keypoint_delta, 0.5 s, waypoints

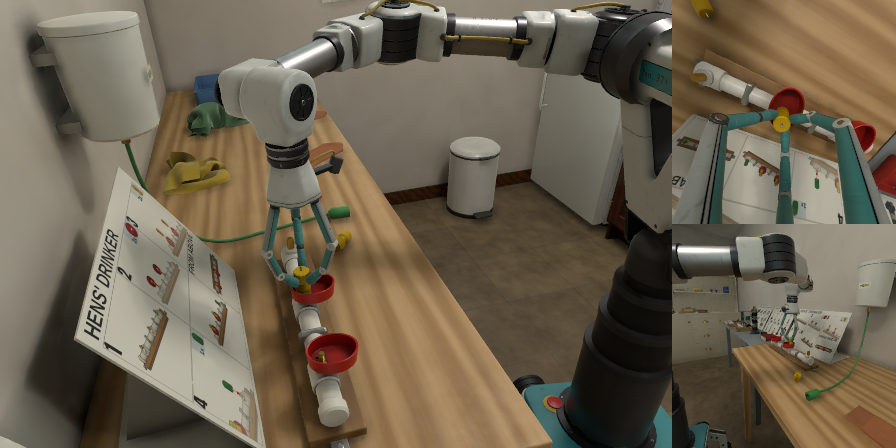R -82 479 623, 1 100 0, 15 0 -99, 20, tips 0 -17 198, 7 11 198, -15 11 199. Base. Camera 587, -3 53 85, 100 6 0

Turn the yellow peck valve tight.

R499500501499501505500501496t500531489i475479489m534478486 B500500500
